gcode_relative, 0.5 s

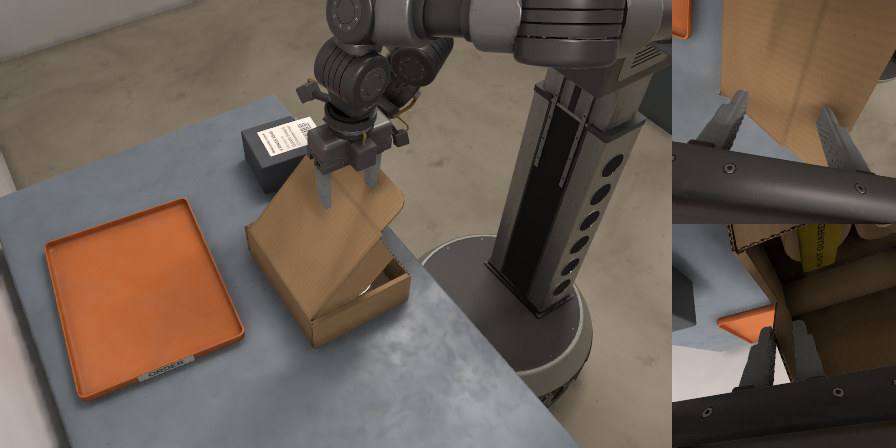R 527 -40 999, 73 -2 -68, 8 99 6, 18. L 556 98 1099, 3 0 -100, -100 2 -3, 68. Base. Camera 922 670 1805, -34 -56 -76, -85 53 -2

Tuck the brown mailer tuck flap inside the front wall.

T1 G91 G1 X-10.7 Y4.0 Z-17.3 A9.6 B-0.2 C15.0 S15.3
T2 G91 G1 X-2.6 Y0.2 Z-2.8
